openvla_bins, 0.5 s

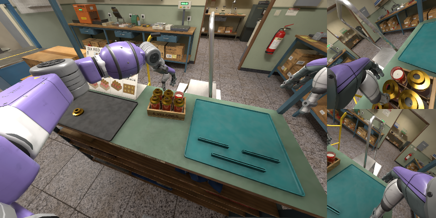R 380 -37 317, 0 70 72, 33 -68 66, 96, tips 15 -12 123, 21 106 124, 4 106 125, -13 107 122. L 27 -129 618, 0 70 71, -67 53 -52, 51, tips 15 -14 124, 24 -80 126, 6 -80 125, -10 -40 66. Base. Camera 509, 0 -70 -72

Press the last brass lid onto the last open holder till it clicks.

128 128 128 128 128 128 255 128 128 128 128 128 128 128 128 128 128 128 128 44 135 121 128 117 117 136 128 128 128 128 128 128 128 128 128 128 128 128 128 128 128
